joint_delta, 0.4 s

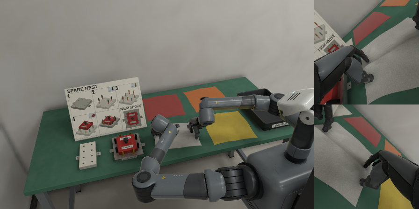R joints 86 26 -73 80 -128 82 -100, 578 98 836, 0 0 -100, 99 -11 0, 23, tips 17 19 123, 26 73 125, 6 44 67, -13 41 59. L joints 39 76 -44 112 56 -58 44, 620 294 836, 0 0 -100, -100 9 0, 25, tips 17 -19 123, 26 -77 125, 6 -44 68, -13 -41 60. Torso joints 519. Base. Camera -350 589 1778, 78 -24 -58, -33 -94 -6

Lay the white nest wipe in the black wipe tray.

R500498499496500499498498t500501500i501499499m500500504r500500504 L501499499498503498497498t500500500i500503500m500500502r500500502 B500500500
